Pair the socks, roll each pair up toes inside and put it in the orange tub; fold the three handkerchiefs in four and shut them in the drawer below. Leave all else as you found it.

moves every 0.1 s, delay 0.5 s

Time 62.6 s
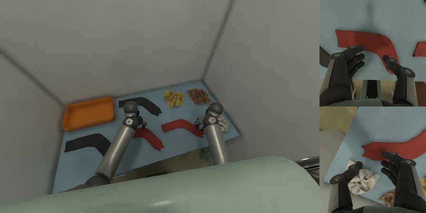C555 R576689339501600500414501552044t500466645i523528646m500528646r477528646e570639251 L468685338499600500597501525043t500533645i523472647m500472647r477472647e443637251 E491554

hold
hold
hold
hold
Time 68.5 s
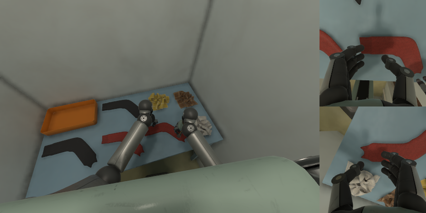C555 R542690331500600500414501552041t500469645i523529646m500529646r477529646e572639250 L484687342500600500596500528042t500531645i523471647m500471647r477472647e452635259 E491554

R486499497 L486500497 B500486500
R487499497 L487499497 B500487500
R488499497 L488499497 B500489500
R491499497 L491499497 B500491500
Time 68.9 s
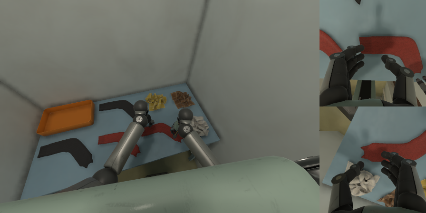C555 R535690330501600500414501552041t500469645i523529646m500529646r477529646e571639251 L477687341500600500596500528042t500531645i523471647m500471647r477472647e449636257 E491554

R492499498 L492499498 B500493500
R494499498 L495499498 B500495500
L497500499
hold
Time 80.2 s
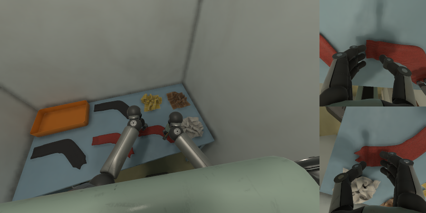C555 R523697329499600500419499558040t500472645i523529647m500529648r477529647e564640251 L467696339499600500595501531040t500529645i523473647m500471648r477473647e447637252 E491554

R499500500501501500500 L503501499500502501500
R499501500500502500500 L502501499500502500500m500500501
R499501499500502501500 L502502499500502500500
R499501499 L502503499
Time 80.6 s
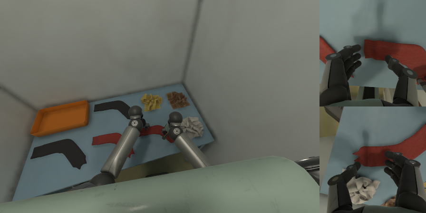C555 R522697330499600501420498560059t500461644i523537647m500537647r477536646e563640252 L468696339498600500596502528058t500539645i523464647m500463647r477464647e447637253 E491554

R499502500 L502502500
R500503500 L502503500
R500504500 L502504499
R499505499 L502505499
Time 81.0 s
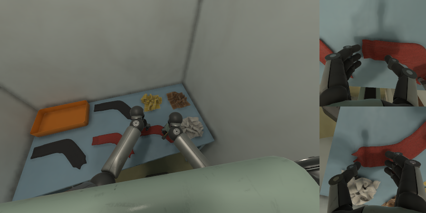C555 R522698330498600502422497562058t500461645i523537646m500537646r477537646e562640251 L470697339497600500597503525058t500538645i523463646m500463646r477463647e448637253 E491554

R499505499 L502505499
R500506499 L502505499
R499506500 L502506499
R499505499 L501506499
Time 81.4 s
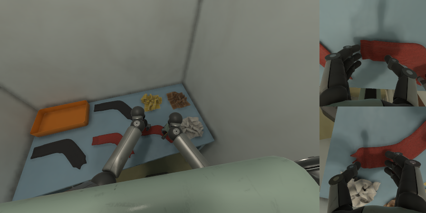C555 R522699330497600502422496563058t500461645i523537646m500537646r477537646e561640250 L470699339497600499597503524058t500538645i523463646m500463647r477463647e448636254 E491554

R500503499
hold
hold
hold
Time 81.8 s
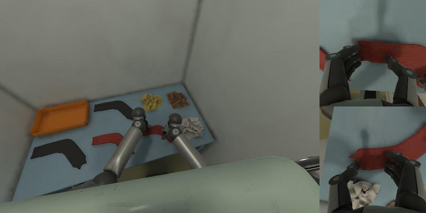C555 R522702330497600502422497563058t500461645i523537646m500537646r477537646e559640250 L471701339497600499597503524058t500538645i523463646m500463647r477463647e450636254 E491554

R500500499 L500500499
R500501499 L500501499
R500502499 L500502499
R500502499 L500503499
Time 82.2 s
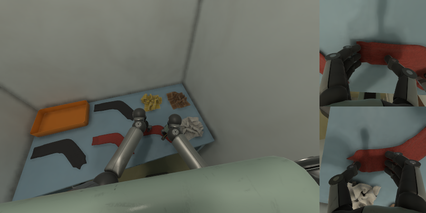C555 R521703330497600502422497563058t500461645i523537646m500537646r477537646e558640249 L472703339497600499597503524058t500538645i523463646m500463647r477463647e450636254 E491554

R500502499 L500503499
R499502499 L500503499t500501500
R500502500 Lm500500499
R500502500 L499503499
Rt500500499 L499503499499500501500
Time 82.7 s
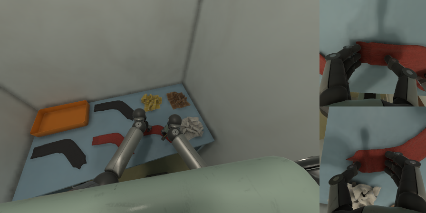C555 R522704330497600502422497563058t500461645i523537646m500537646r477537646e557640249 L472704339497600499597503524057t500538645i523463646m500463647r477463647e451636254 E491554

Lr500500499
Lt500501501
R500501499500500499500 L500503499500500500500
R500502499 L500502499500500499500t500502501
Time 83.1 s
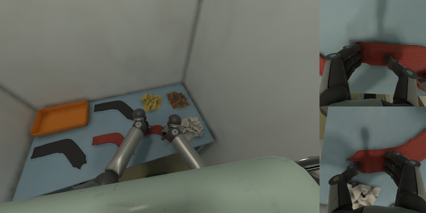C555 R521705331497600502422497563058t500461645i523537646m500537646r477537646e557640250 L472704340497600500597503524057t500538644i523463646m500463647r477463647e451636254 E491554

R500501500499500499500 L499502499500500499500
R500501500t500500501 Lt500502501m500500501r500500501
L500502499
R500502499 Li500499501
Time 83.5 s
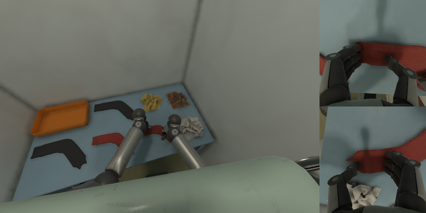C555 R521705331498600501422497563058t500461644i523537646m500537646r477537646e557640250 L472704340497600499597503524057t500538644i523463646m500463646r477463646e451636255 E491554

Rm500500501 L500502499500500500500
hold
Rt500501501
Rr500501500
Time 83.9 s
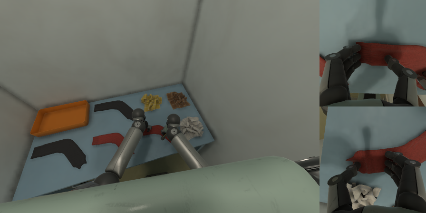C555 R521705331499600500422499563058t500461644i523537646m500537646r477537646e558640252 L472704340499600500597501524058t500539645i523463646m500463647r477463647e452636254 E491554

Ri500499500m500499500r500499500 Li500501500m500501500r500501499
R500502499t500502500 L501502499t500498500
R499502500t500509499i500496500m500495500r500496500 Lt500491498i500504499m500504499r500504499
R498502500t500518496i500491499m500491498r500491499 L502502499t500482496i500509499m500509499r500508499
R498502501t500527493i500486498m500486498r500486498 L503502499t500474492i500515497m500515497r500514498
R498502500t500526492i500485497m500485497r500485497 L503502500t500475493i500515498m500515498r500515498
R498501500t500516496i500488498m500488498r500488498 Lt500484496i500512499m500512499
R499501500t500505500i500493500m500493500r500493500 L503501499t500495500r500507500
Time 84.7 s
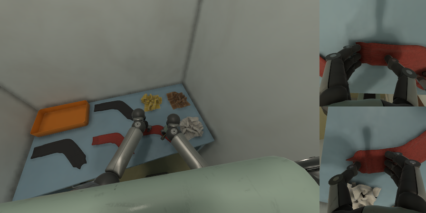C555 R521705331500600500422500563057t500461645i523537646m500536647r477536646e558640252 L472704340499600500597501524057t500538645i523463647m500463647r477464646e452636254 E491554

R499501501t500497503i500497501r500497501 L503501499t500502503
Rt500494503i500500501m500500501r500500501 L503501499t500505503i500500501m500500501r500500501
R499501500t500492504i500502502m500502502r500502502 L503501499t500508504i500498502m500498502r500498502
R498501501t500488504i500506502m500507502r500507502 L503501500t500512504i500494502m500494502r500494502
